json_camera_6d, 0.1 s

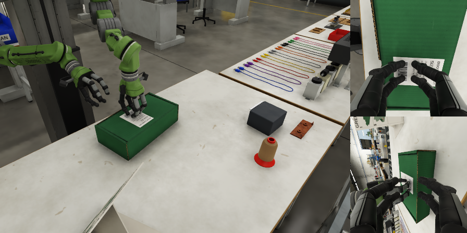R -289 -73 951, 69 72 -10, -42 51 75, 40, tips 19 -28 147, 18 28 147, -18 28 147, -18 -27 147. L -164 -19 965, -2 81 59, 81 36 -47, 11, tips 19 13 146, 18 -14 146, -18 -15 147, -18 13 146. Base. Camera 663, 3 -80 -60
{"right": {"position": [-0.289, -0.073, 0.951], "rotation": [-0.593, 0.471, -0.653, -0.423, 0.508, 0.750], "gripper": 0.040, "thumb": [0.019, -0.028, 0.147], "index": [0.018, 0.028, 0.147], "middle": [-0.018, 0.028, 0.147], "ring": [-0.018, -0.027, 0.147]}, "left": {"position": [-0.164, -0.019, 0.965], "rotation": [0.593, -0.467, 0.656, 0.805, 0.362, -0.470], "gripper": 0.011, "thumb": [0.019, 0.013, 0.146], "index": [0.018, -0.014, 0.146], "middle": [-0.018, -0.015, 0.147], "ring": [-0.018, 0.013, 0.146]}, "base": [0.000, 0.000, 0.000]}

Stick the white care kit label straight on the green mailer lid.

{"right": {"position": [-0.288, -0.071, 0.950], "rotation": [-0.593, 0.471, -0.653, -0.424, 0.507, 0.750], "gripper": 0.040, "thumb": [0.019, -0.028, 0.147], "index": [0.018, 0.028, 0.147], "middle": [-0.018, 0.028, 0.147], "ring": [-0.018, -0.028, 0.147]}, "left": {"position": [-0.167, -0.022, 0.962], "rotation": [0.591, -0.471, 0.655, 0.806, 0.370, -0.462], "gripper": 0.013, "thumb": [0.018, 0.014, 0.147], "index": [0.018, -0.014, 0.147], "middle": [-0.018, -0.014, 0.147], "ring": [-0.018, 0.014, 0.147]}, "base": [0.000, 0.000, 0.000]}
